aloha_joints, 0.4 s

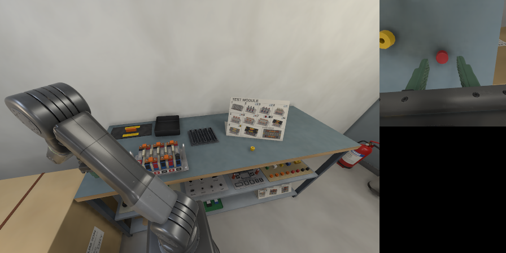R joints -56 48 81 0 51 148, 409 409 47, 0 0 -100, -100 4 0, 45. Torso joints 530. Base. Head -11 38. Camera -84 -14 684, 77 -15 -62, -19 -98 0
[-0.985, 0.830, 1.422, -0.001, 0.887, 2.591, 0.41, 0.530, 0.000, 0.000, 0.000, -0.192, 0.662]

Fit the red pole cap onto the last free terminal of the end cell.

[-0.985, 0.885, 1.422, -0.001, 0.832, 2.591, 0.41, 0.530, 0.000, 0.000, 0.000, -0.191, 0.662]
